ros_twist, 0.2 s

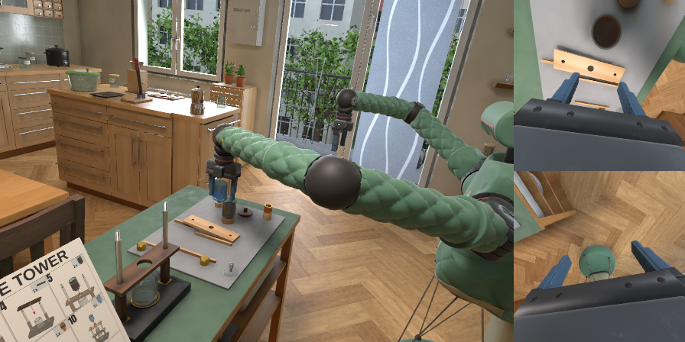R 658 -186 261, 0 0 -100, 0 -100 0, 110. L 871 392 151, 0 0 -100, -99 -13 0, 70. Base. Camera 244 1307 660, 45 -82 -35, -86 -51 10

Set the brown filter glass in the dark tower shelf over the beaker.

right_twist: {linear: {x: 0.000, y: -0.002, z: -0.001}, angular: {x: 0.00, y: 0.00, z: 0.00}}
right_gripper: {position: 0.110}
left_twist: {linear: {x: 0.037, y: -0.196, z: -0.039}, angular: {x: 0.00, y: 0.00, z: 0.00}}
left_gripper: {position: 0.070}
cmd_vel: {linear: {x: 0.000, y: 0.000}, angular: {z: 0.00}}
